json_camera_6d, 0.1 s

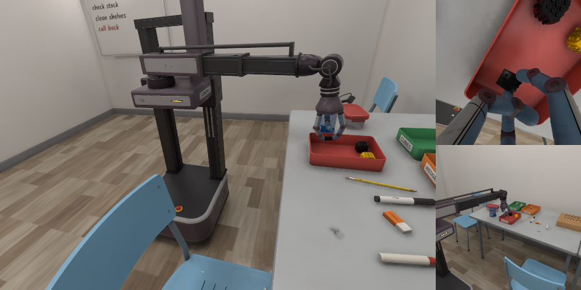R 408 -37 826, 16 90 40, -25 43 -87, 32, tips 0 28 103, 20 10 148, -20 10 148. Camera 455, -8 -88 -47
{"arm": {"position": [0.408, -0.037, 0.826], "rotation": [0.954, -0.038, -0.296, -0.251, 0.432, -0.866], "gripper": 0.032, "thumb": [0.000, 0.028, 0.103], "index": [0.020, 0.010, 0.148], "middle": [-0.020, 0.010, 0.148]}}

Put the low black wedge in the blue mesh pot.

{"arm": {"position": [0.412, -0.060, 0.832], "rotation": [0.931, -0.307, -0.196, -0.110, 0.275, -0.955], "gripper": 0.017, "thumb": [0.000, 0.028, 0.103], "index": [0.001, 0.008, 0.141], "middle": [-0.001, 0.009, 0.141]}}
